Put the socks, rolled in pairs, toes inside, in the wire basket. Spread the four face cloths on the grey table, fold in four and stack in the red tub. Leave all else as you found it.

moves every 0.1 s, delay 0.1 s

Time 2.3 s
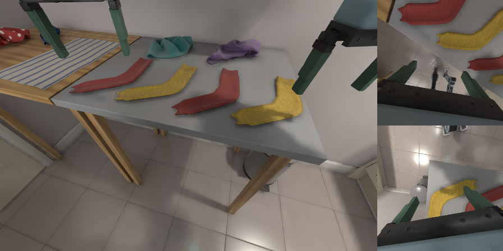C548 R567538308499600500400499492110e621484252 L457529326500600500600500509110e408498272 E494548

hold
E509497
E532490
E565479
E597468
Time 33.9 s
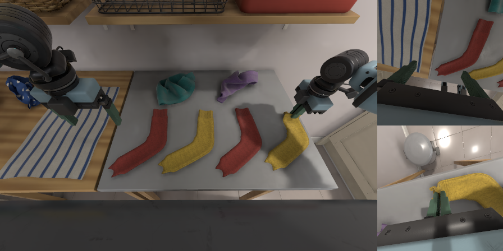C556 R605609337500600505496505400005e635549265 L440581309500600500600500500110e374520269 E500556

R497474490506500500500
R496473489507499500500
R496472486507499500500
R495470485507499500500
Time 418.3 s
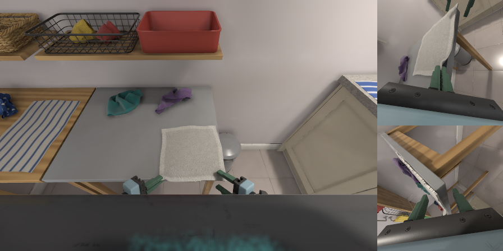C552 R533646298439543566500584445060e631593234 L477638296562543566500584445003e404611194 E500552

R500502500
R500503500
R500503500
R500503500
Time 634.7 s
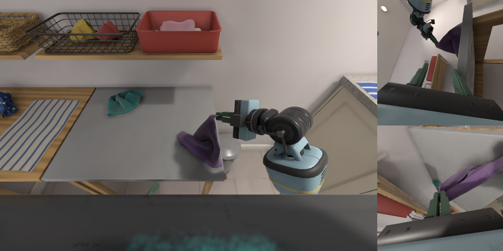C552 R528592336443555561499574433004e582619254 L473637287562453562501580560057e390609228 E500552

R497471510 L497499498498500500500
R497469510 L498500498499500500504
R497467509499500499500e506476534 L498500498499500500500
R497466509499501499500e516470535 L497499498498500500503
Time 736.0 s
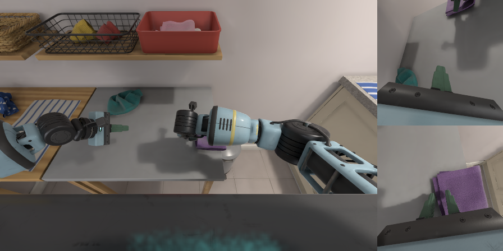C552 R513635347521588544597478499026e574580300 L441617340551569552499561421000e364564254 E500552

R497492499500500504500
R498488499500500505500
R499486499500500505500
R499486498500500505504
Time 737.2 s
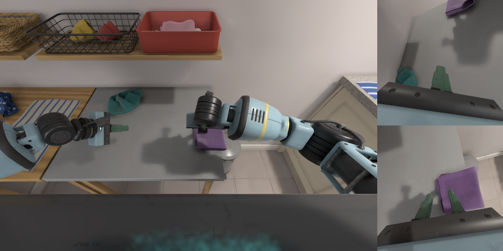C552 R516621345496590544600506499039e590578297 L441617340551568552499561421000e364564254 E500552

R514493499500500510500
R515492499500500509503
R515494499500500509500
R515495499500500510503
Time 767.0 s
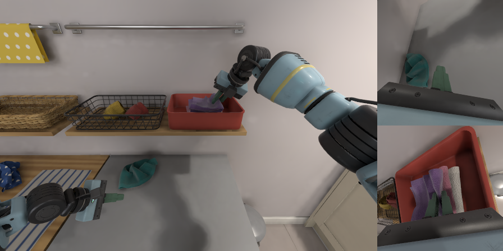C530 R532553393462581545590543499009e581536302 L441625336551569552499561421000e364572250 E500530

hold
hold
hold
hold
R500500500500500500511
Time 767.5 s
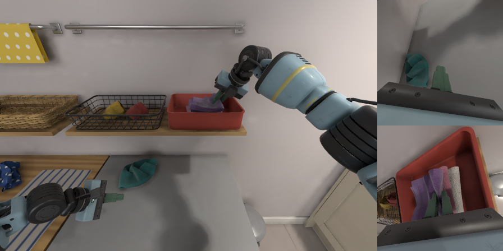C530 R533553393461580545590544499009e582537302 L441625336551569552499561421000e364572250 E500530

R500500500500500500521
R501499500
R502499500500500500510
R502498500
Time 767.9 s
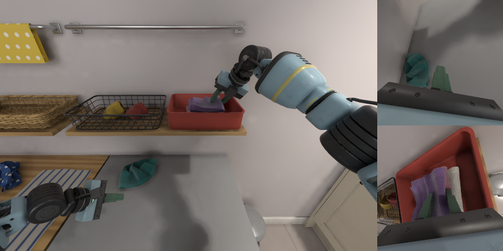C530 R533553393461580545590544499037e582536302 L441625336551569552499561421000e364572250 E500530

R502498500
R503497500
R504497500
R506495500
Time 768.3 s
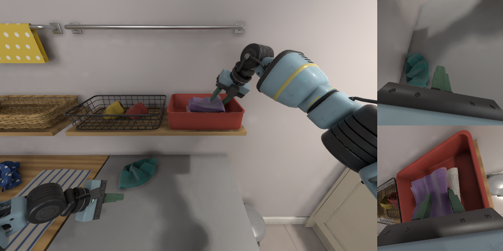C530 R534552393461580545590544499040e582536302 L441625336551569552499561421000e364572250 E500530

R507494500
R507492500
R506492500
R506490500
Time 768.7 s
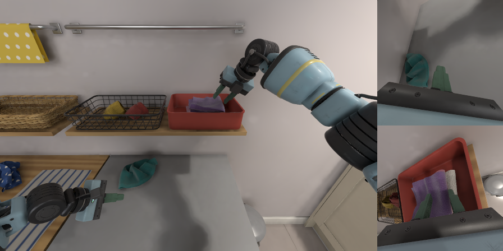C530 R537549393461580546590544499040e583535301 L441625336551569552499561421000e364572250 E500530

R505489499
R505487498
R505487498
R503484498
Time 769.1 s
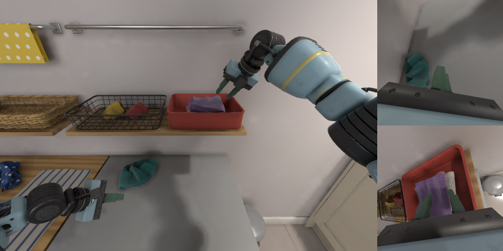C530 R539544392461580546590544499040e582532301 L441625336551568552499561421000e364572250 E500530

R500482497
R498480495500500501500
R498479494500500502500
R498482495
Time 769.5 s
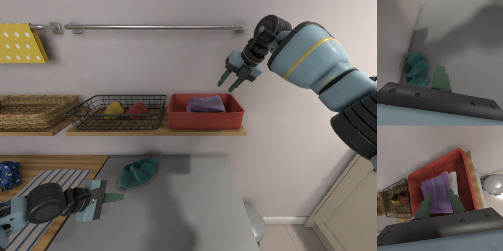C530 R539535391460580545589545499040e581527300 L441625336551568552499561421000e364572250 E500530

R498487496500500501500
R498494498500500501500
hold
R500500500
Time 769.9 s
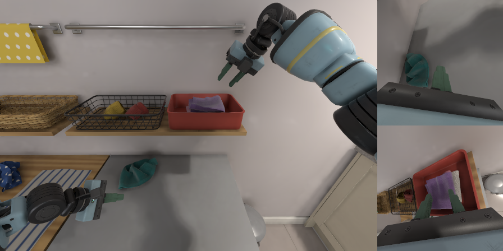C530 R539531389459579546588547499040e580524299 L441625336551569552499561421000e364572250 E500530

hold
R500499499
R501499494501500501500
R501497487501501502500
R503496479501501503500
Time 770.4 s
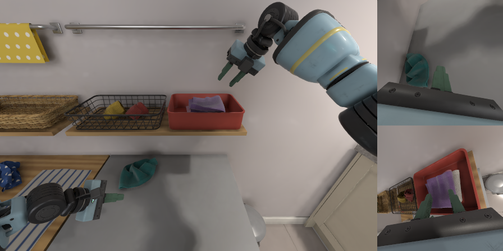C530 R539530387458578546588548499040e583525299 L441625336551568552499561421000e364572250 E500530

R502494470501501504500
R502494464502501504500
R501495462502501505500
R501497464501501505500
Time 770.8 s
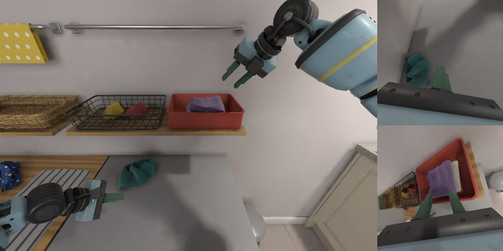C530 R539528374455574550585552499040e598529295 L441625336551568552499561421000e363572250 E500530

R500499467501501505500
R498504468501500505500
R497511468501500505500
R497519469501501505500
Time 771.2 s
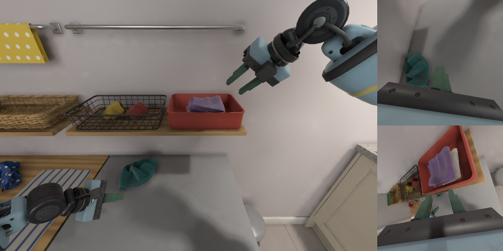C530 R539529359451570552581558499040e611534289 L441625336551568552499561421000e364572250 E500530

R496525469501501506500
R495529473501500505500
R494531478501500505500
R493531485501501505500
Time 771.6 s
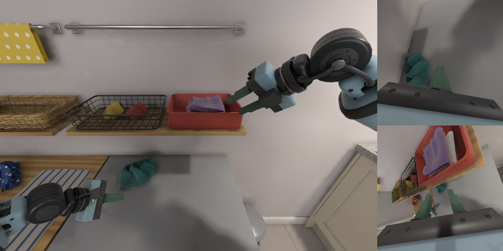C530 R537541346446565554577564499040e622543282 L441625336551568552499561421000e363572250 E500530

R494530492501501504500
R494532496501500504500
R493535497501500504500
R492537498501501503500
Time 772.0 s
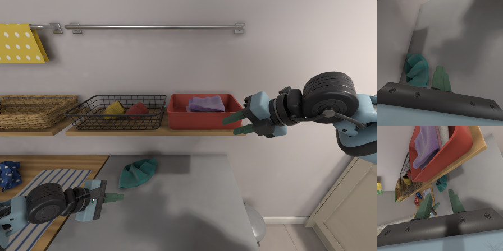C530 R534555343443560556572569499040e627551278 L441625336551569552499561421000e364572250 E500530

R491538499501501503500
R491539499501501503500e502518495
R490540498500501503500
R490539499500500503500
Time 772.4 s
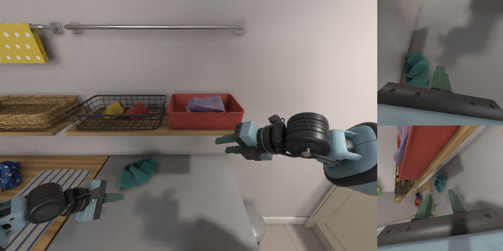C530 R530572343441556558569572499040e628560276 L441625336551568552499561421000e364572250 E500530

R489539499501500503500
R488536499501501503500
R488534499501501503500e494521499
R488531501501501503500e492519501
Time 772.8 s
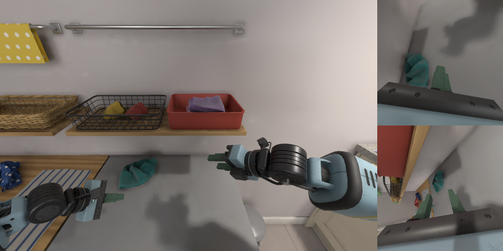C530 R525589342439553559566576499040e626571275 L441625336551569552499561421000e364572250 E500530

R486529503501501502500e489521502
R483528506501502501500e484523504
R480528510501502501500e480523506
R477529513501502502500e477524508
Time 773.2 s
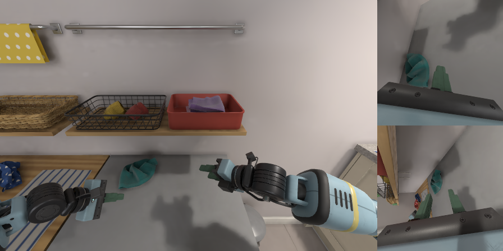C530 R518602345439551561563577499040e621580276 L441625336551568552499561421000e363572250 E500530

R475529517502502502500
R474527520
R473525521501502501500
R472526522501502502500
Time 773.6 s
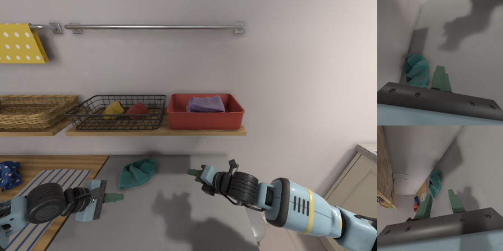C530 R507614353439548563562579499040e609590280 L441624336551568552499561421000e363572250 E500530

R472525523501502502500e465515509
R472523524e465510510
R474522524502501501500e464509509
R476520522
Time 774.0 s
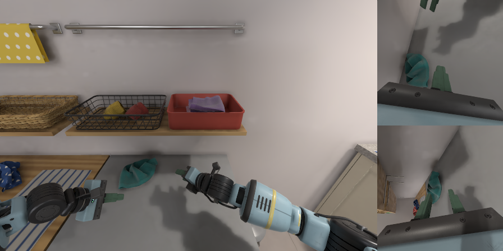C530 R495625363440546565560580499040e594597284 L441625336551569552499561421000e364572250 E500530

R478517519501502501500
R482513517
R485512514
R490507511
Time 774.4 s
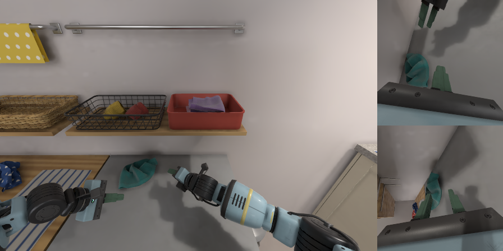C530 R486633372440544567559581500040e579600287 L441625336551569552499561421000e364572250 E500530

R494505506
R497502503
hold
R500500500
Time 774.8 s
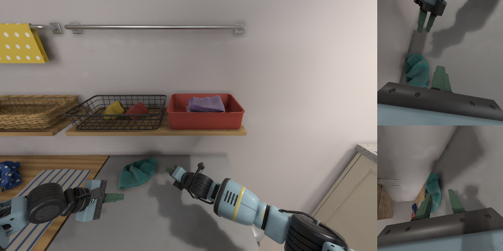C530 R483635374440544567559581499040e574600288 L441625336551569552499561421000e364572250 E500530

hold
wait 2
L498501501501500501510
L496503503501500502509
L494506505502499502500
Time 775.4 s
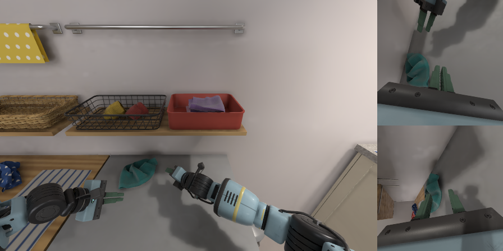C530 R483635374441544567559581499040e574600288 L440625336550569553498562421009e363572250 E500530

L491508508503499503503
L488511510503499505500
L486512511504499506506
L485513512505499506500
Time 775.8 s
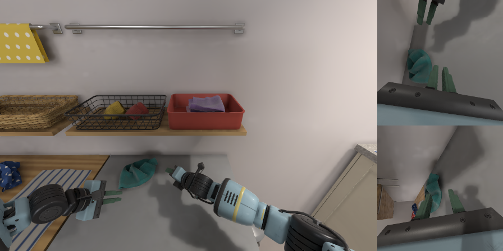C530 R483635374441544567559581499040e574600288 L436629340546569556495565424015e364573250 E500530

L485514513505498506504
L484514513505498507500
L484514513505498507504
L485513513505499506500
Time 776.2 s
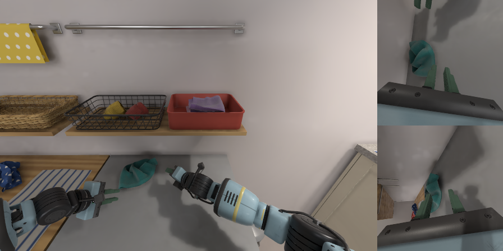C530 R483635374441544567559581499040e574600288 L429635345537569562490570429023e365576251 E500530

L486512512505499506504
L487511510504499505500
L489509509503499504503
L493505506502499503500
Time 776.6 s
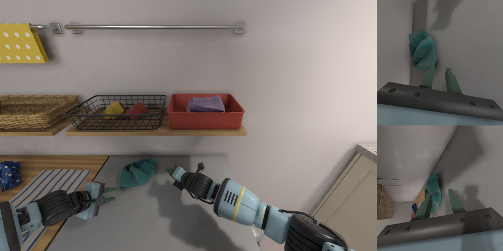C530 R483635374441544567559581499040e574600288 L423640350531567567486573434030e367579252 E500530

L495503504501499502500
L498502502
hold
hold
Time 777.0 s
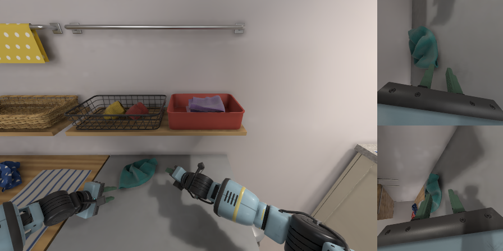C530 R483635374441544567559581499040e574600288 L422642352529567569484574435030e367580252 E500530

hold
L499500500
L498500501 B499498500
L496500502 B498496500
L495499502 B497494500
L494499503 B497493500
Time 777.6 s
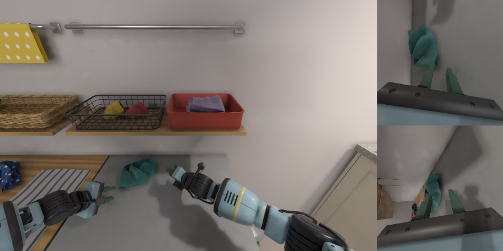C530 R483635374441544567559581499040e574600288 L421642352529567568484574434030e368580252 E500530

L492500504 B496492500
L490500505 B495490500
L488500505 B495489500
L489499505 B494488500
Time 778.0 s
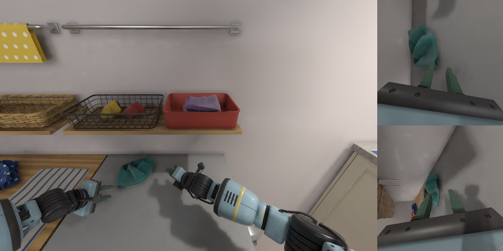C530 R483635374441544567559581499040e574600288 L417642354529567568485574434030e367579253 E500530

L487500506 B494487500
L486501506 B494486500
L486500507 B493486500
L486500507 B493486500
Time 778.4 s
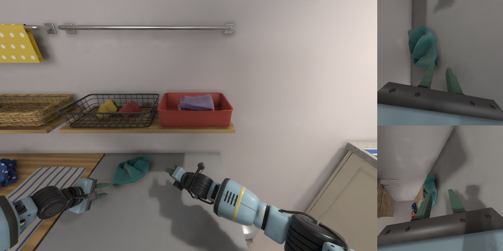C530 R483635374441544567559581499040e574600288 L411642357529567569484574435030e367577254 E500530

L486499506 B493486500
L486500506 B494487500
L487500507 B494487500
L488501506 B494488500
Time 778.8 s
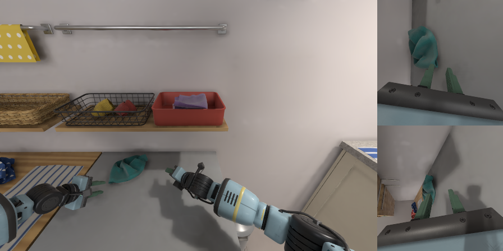C530 R483635374441544567559581499040e574600288 L405642360529567569485574435030e366575255 E500530

L490500505 B495489500
L490499505 B495490500
L491500505 B496491500
L493501503 B497493500
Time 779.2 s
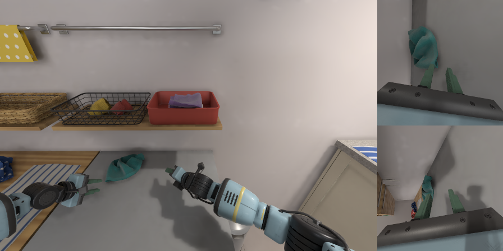C530 R483635374441544567559581499040e574600288 L400642362529567569485574435030e367575256 E500530

L495500502 B497495500
L497501501 B498497500
L498500501
hold
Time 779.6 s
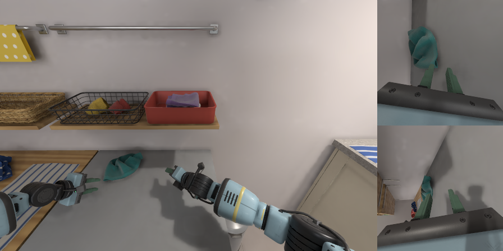C530 R483635374441544567559581499040e574600288 L398642363529567569484574435030e367575256 E500530

hold
hold
hold
E500504
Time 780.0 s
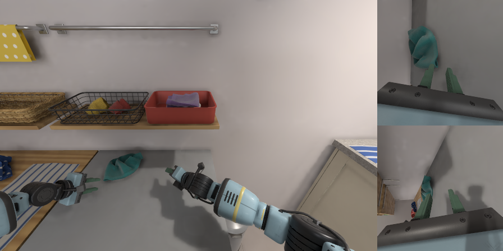C530 R483635374441544567559581499040e574600288 L398642364529567569484574435030e367575256 E500530

E500523
E500551
E500574
E500579
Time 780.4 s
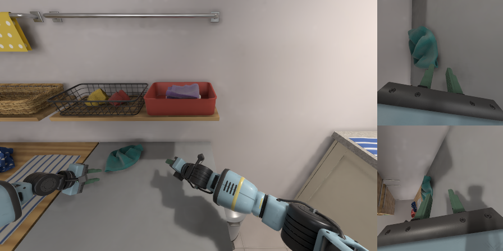C535 R483633375441544567559581499040e574598288 L398640364529567569484574435030e367573257 E500535

E500561
hold
hold
hold
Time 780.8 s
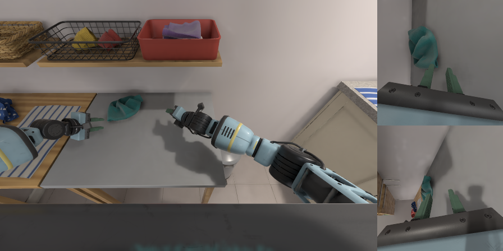C551 R483627378440544567559581499040e574592292 L398634368529567569485574435030e367568260 E500551

hold
hold
hold
R501500499 L500500500500500500497
R504498497 L500500501
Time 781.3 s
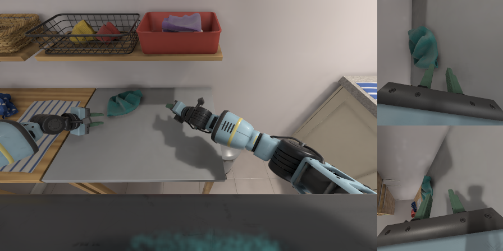C552 R483627378440544567559581500040e574592292 L398634368529567569485574435030e367567260 E500552

R509496493 L500500502500501500497
R516494487500501501500 L501499503500502501500
R523492481501501501500 L501499504500503501497
R528489477501501501500 L501499506500503501500
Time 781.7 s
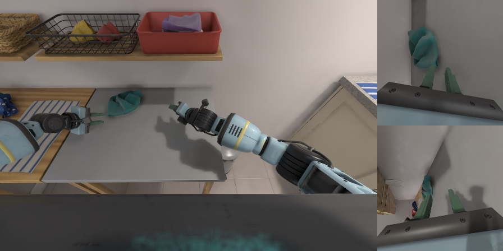C552 R488625374441543568558581499040e579594290 L398634369530567568483574435022e368568261 E500552

R531487474501502502500 L500500507500503502500
R533487472501502503500e533517469 L500499509500504502500
R534487471501501502500e528521462 L500499509500504502495
R534487472501502502500e524520460 L501500509500505502500
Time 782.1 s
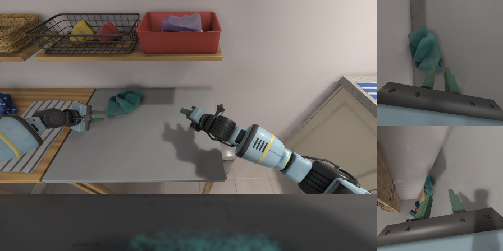C552 R502619361441541570556583499040e594599279 L398633372532568566477573436017e370569264 E500552

R531487474502502503500e520516462 L501499509500505502497
R527490476501502504500e516515464 L500499510500504502500
R524491478499502504500e515509469 L501499510501504502500
R522491478496502506500 L501501510500504502500
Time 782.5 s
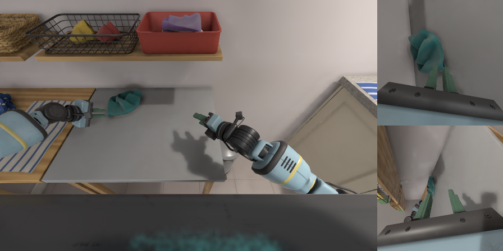C552 R515614349441537572552585498040e604607262 L399633376534569564470573438014e373571268 E500552

R522490477494503510500 L500499510500504501496
R523493476492503512500 L500501508500504501500
R523492476491503513500 L501501508500503501500
R522491477491504514500 L501501509500503501500
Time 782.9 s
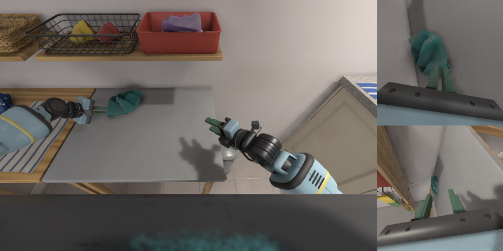C552 R525610339439535571538592488040e612607250 L399633380537569562465572440010e376573272 E500552

R521492478490504515500 L501503509500503501500
R519492478490504515500 L501504510499503501500
R517492480491503514500 L500504510499503500496
R515494484492503512500 L500505508500503500500
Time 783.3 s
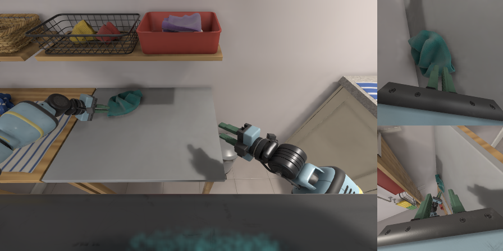C552 R534606329436531570516595472040e621604237 L399634385539570559462571441010e381574277 E500552

R512495487493503510500 L501505507500503501491
R508497490495502508500 L501503506
R505498494497501505500 L500502504
R503499498 L499502501500500500500
